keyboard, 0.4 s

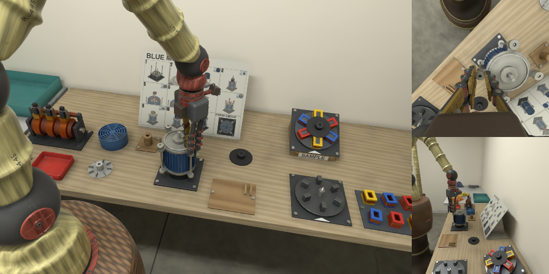R -21 626 673, 0 100 0, -64 0 77, 19. Base. Camera 1614, 3 66 75, 100 -4 0

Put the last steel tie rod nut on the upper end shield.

> f6 x5
